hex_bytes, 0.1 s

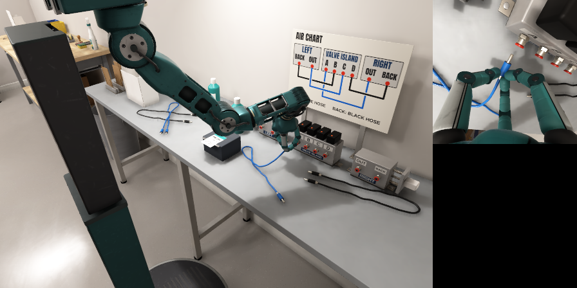R 235 656 934, 17 99 0, 61 -10 -78, 4, tips 0 -18 152, 7 4 150, -5 3 148. Base. Camera 1575, -4 55 83, 100 7 0

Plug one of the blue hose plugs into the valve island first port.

800800800800800800D0A8007E781981980D8267DA80D826800800800
